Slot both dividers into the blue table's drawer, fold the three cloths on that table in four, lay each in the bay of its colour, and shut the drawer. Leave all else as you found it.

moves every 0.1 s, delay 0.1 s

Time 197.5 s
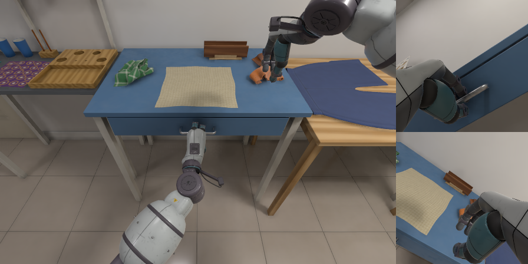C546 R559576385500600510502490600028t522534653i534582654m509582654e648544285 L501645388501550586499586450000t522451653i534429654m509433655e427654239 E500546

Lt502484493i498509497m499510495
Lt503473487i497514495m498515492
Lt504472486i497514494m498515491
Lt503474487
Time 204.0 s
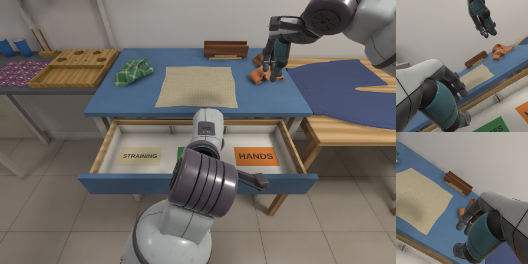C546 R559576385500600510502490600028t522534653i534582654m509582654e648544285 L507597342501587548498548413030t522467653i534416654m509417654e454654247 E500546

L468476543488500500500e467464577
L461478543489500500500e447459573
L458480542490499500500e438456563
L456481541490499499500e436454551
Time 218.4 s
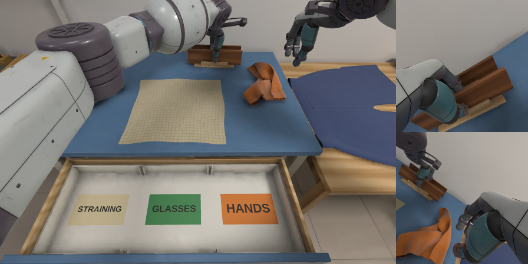C550 R578580392500600509501491600028t522534653i534582654m509582654e654544277 L520611451500600500498500400002t521451653i533429654m510428655e448549334 E500550

L500462500
L498461496500501500500
L490465485500504500500e469481500
L480474473500508500500
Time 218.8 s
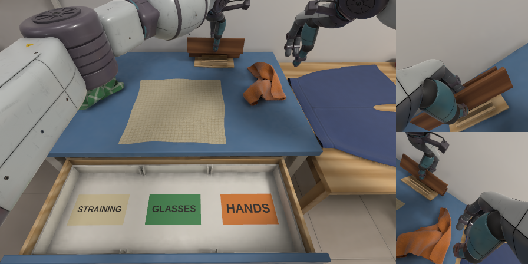C550 R578580392500600509501491600028t522534653i534582654m509582654e653544277 L520597450500600500497500400002t521451653i533429654m510428654e446544334 E500550

L471483463500511500500
L468490457499513500500
L467494455499513500500e433500485
L469494455498513500500e437497481
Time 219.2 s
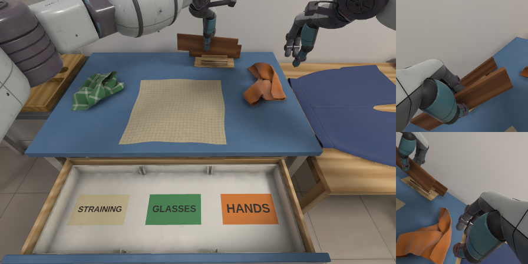C550 R578580392500600509501491600028t522534653i534582654m509582654e654544277 L509590435499600501481501402002t521451653i533429654m510428654e422541332 E500550

L468494455498513500500
R500499500 L468493455498513499500
L467494455498513499500
L468494455498513499500e450500473
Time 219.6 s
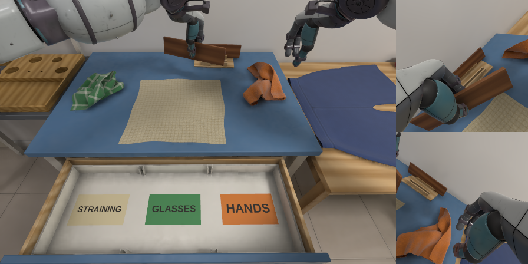C550 R578580392500600509501491600028t522534653i534582654m509582654e653544277 L496588417500600502464501407002t521451653i533429654m510428654e396540324 E500550

L468495455498514500500e452498471
L469494456498513500500e457498471
L472495461498512500500e462500472
L477495468498510500500e471500477
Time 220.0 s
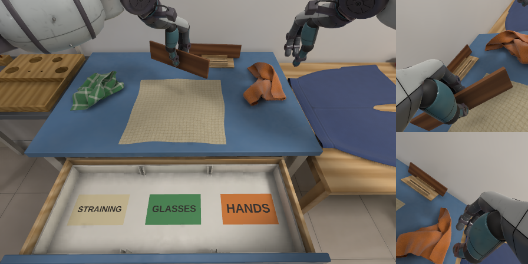C550 R578580392500600509501491600028t522534653i534582654m509582654e654544277 L483585399499600501448501415002t521451653i533429654m510428654e377541312 E500550

L486499481e484500487
hold
L500501500
hold
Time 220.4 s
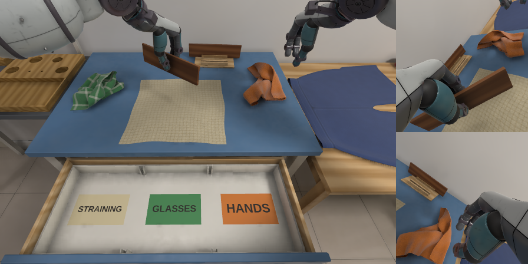C550 R578580392500600509501491600028t522534653i534582654m509582654e654544277 L478584393499600500442500419002t521451653i533429654m510428654e368540306 E500550

R498500502t500501500 L499500497500501500500
R490502511i500499500m500499500 L496501484500505500500
R481504522499500500500 L492503470500509500500
R472506533 L487505457500513499500e472503473
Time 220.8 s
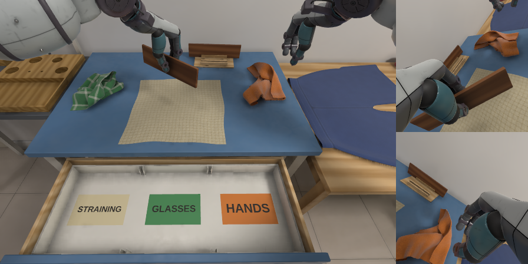C550 R576580395500600508501492600027t522535653i534581654m509582654e652545279 L477585389499600500438500421002t521451653i533429654m510428654e367541305 E500550

R467506539499501500500e468501540 L485505450499515499500e470502469
R465507541499501500500e464501542 L484505445499516500500e470503466
R465506542e462501540 L485505444499517500500e472503466
R466508542499500500500 L485506444499517500500e474503466
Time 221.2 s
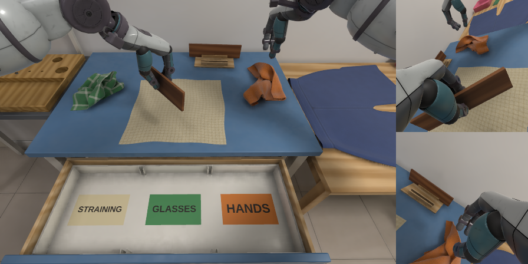C550 R563583411500600506502494600026t522535653i534581654m509581654e640545294 L471587368499600501423500436002t521451653i533429654m510428654e356542293 E500550

R466507542 L485505445499517499500e474502464
R466507542500500499500 L485506444499517499500e477502464
R465508542500500499500 L485506444498517500500e477502464
R465505542500500500500 L485505444498517500500e479500464
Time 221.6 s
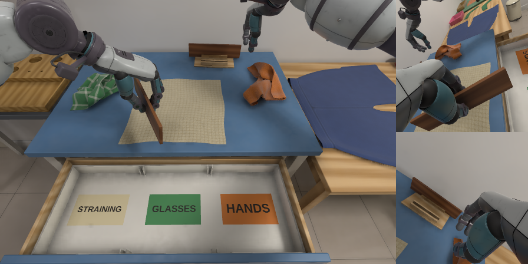C550 R550586428500600503501497600026t522535653i534581654m509581654e623546310 L465590345500600501410500456002t521451653i533429654m510428654e345543279 E500550

R466508541499501500500 L485506444498517500500e481501464
R466507542 L486506445499517500500e482499463
R465507542500500500500 L486508445499517500500
R466508541 L487513446499516500500
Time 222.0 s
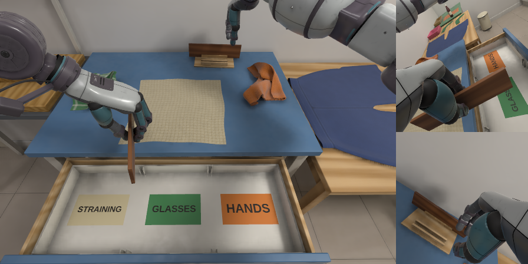C550 R534590448499600501502499600026t522535653i534581654m509581654e595546325 L458593320499600501402500481002t521451653i533429654m510428654e335543260 E500550

R467507541500500499500 L489518449498516500500
R470506537 L493524458498513500500
R475505531501501499500 L497526470498510499500
R486503518501501500500 L499518484
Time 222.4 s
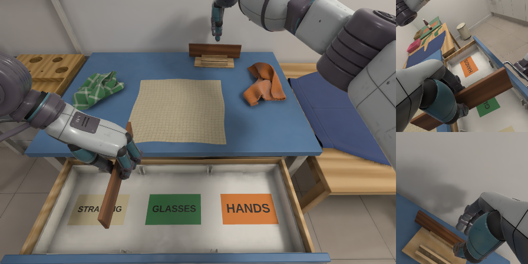C550 R524592461500600499502501600026t522535653i534581654m509581654e574545331 L455600304499600501400499498002t521451653i533429654m510428654e332544251 E500550

R495502507 L500507494500502500500
hold
R502500500
L500499500499500500500t504477491i498511496
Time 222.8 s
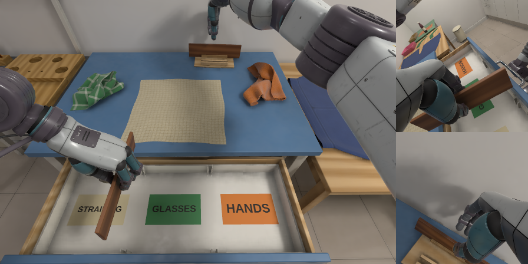C550 R521592465499600500502500600026t522535653i534581654m509581654e563544333 L454603302500600501400500501002t521451653i533429654m510428654e331545249 E500550

hold
R498500500
R499500500
L501500500
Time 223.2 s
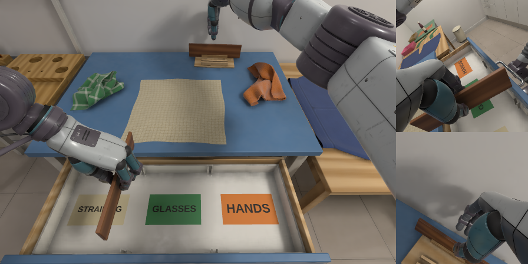C550 R521592465500600500502500600026t522535653i534581654m509581654e564544333 L454603301500600500400500501002t522451653i533429654m510429654e331545249 E500550

hold
hold
hold
R503512505500501499500
R506525508500502499500
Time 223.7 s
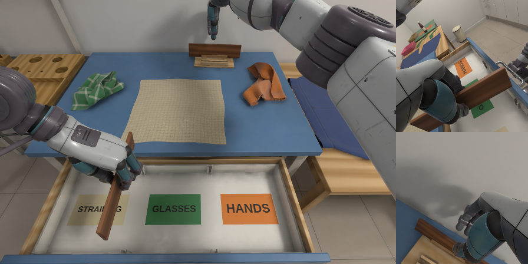C550 R521592465500600500502500600026t522535653i534581654m509581654e564544333 L454603302500600500400500501002t522452653i533429654m510429654e331545249 E500550

R504534508
R503532505
R501529502
R501526500
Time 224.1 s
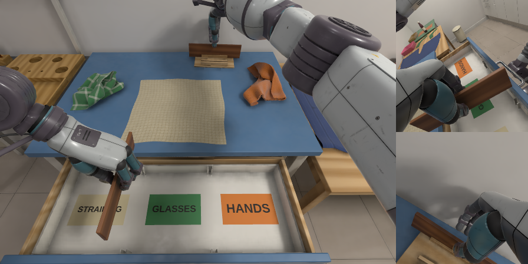C550 R523604467500600500504500600026t522535653i534581654m509581654e558548333 L454603301500600500400500501002t522452653i533429654m510429654e332545249 E500550

R500516500
hold
hold
hold
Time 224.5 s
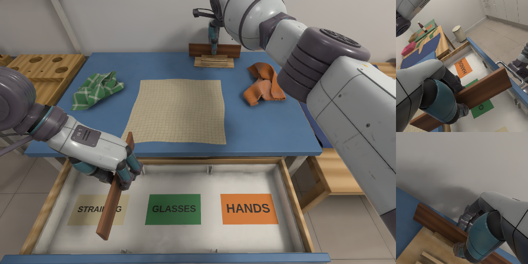C550 R523611467500600500504500600026t522535653i534581654m509581654e557552332 L454603302500600500400500501002t522452653i533429654m510429654e331545249 E500550

hold
Re501496500
R501500500
hold
R501500500
